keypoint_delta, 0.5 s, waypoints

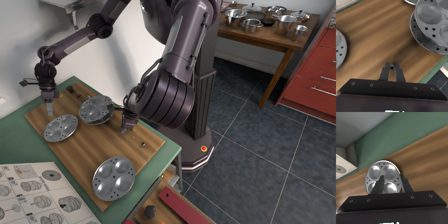R -661 573 517, -23 83 -51, -56 31 77, 42. L -277 628 424, -52 85 -7, -14 0 99, 15. Base. Camera 1460, -7 77 63, 100 9 0

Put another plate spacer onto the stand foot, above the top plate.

L441357538502500507494500518 B500500500
